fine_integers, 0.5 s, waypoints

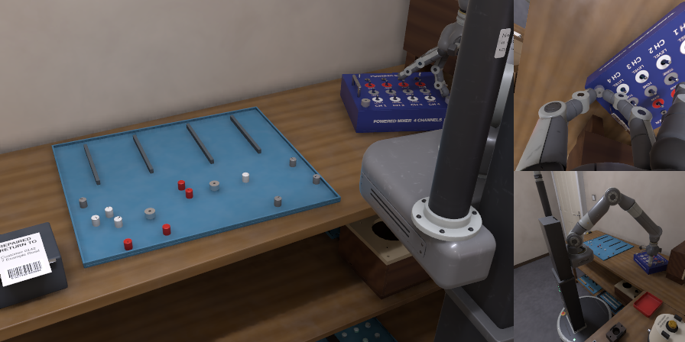R 556 -312 907, 3 3 -100, 83 55 4, 9, tips 0 -17 176, 30 125 157, 0 15 179, -30 125 156. Base. Camera -567 599 1549, 79 -28 -55, -33 -94 0
55626,-31223,90669,14787,27539,615,896,0,-1682,17580,3034,12483,15671,0,1545,17940,-3034,12466,15646,0,0,0

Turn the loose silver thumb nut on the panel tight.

55723,-31265,90546,-2039,31420,637,769,0,-1655,17618,3034,12436,15641,0,1450,17849,-3034,12470,15641,-1,0,0
